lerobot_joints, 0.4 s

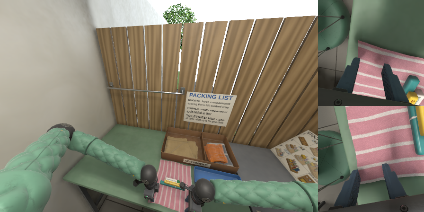R joints 67 44 -110 128 -128 58 3, 460 -62 41, 0 28 -96, 100 0 0, 39. L joints 70 48 -114 129 -127 65 1, 461 139 40, 0 -10 -99, 100 0 0, 39. Torso joints 833. Base. Camera 152 23 821, 86 22 -46, 25 -97 0
{"right_j1.pos": 66.7, "right_j2.pos": 44.1, "right_j3.pos": -110.4, "right_j4.pos": 127.9, "right_j5.pos": -128.3, "right_j6.pos": 57.7, "right_j7.pos": 2.9, "right_grip.pos": 35, "left_j1.pos": 70.4, "left_j2.pos": 48.3, "left_j3.pos": -114.3, "left_j4.pos": 129.4, "left_j5.pos": -127.4, "left_j6.pos": 64.5, "left_j7.pos": 0.8, "left_grip.pos": 35, "t1.pos": 832.6, "forward.pos": 0.0, "left.pos": 0.0, "turn_left.pos": 0.0}

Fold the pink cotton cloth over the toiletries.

{"right_j1.pos": 65.4, "right_j2.pos": 43.5, "right_j3.pos": -111.6, "right_j4.pos": 126.4, "right_j5.pos": -130.9, "right_j6.pos": 56.2, "right_j7.pos": 3.9, "right_grip.pos": 35, "left_j1.pos": 68.7, "left_j2.pos": 47.4, "left_j3.pos": -114.7, "left_j4.pos": 127.5, "left_j5.pos": -129.0, "left_j6.pos": 63.4, "left_j7.pos": 0.8, "left_grip.pos": 35, "t1.pos": 832.4, "forward.pos": 0.2, "left.pos": -0.2, "turn_left.pos": 0.0}
